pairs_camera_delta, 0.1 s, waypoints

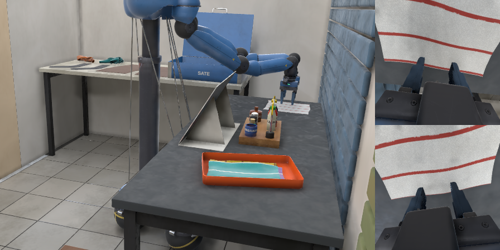R 568 -130 2270, -4 96 29, 95 12 -29, 49. L 625 -180 2440, -4 95 29, -95 -13 29, 49. Base. Camera 568, 4 -96 -29

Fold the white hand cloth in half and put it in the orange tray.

R: position x=-1 y=+10 z=+3 rotation rx=+0.1 ry=-0.1 rz=-0.6 | L: position x=+0 y=+11 z=+3 rotation rx=-0.4 ry=+0.0 rz=-0.5 | base forward=+0 left=+0 turn_left=+0.0
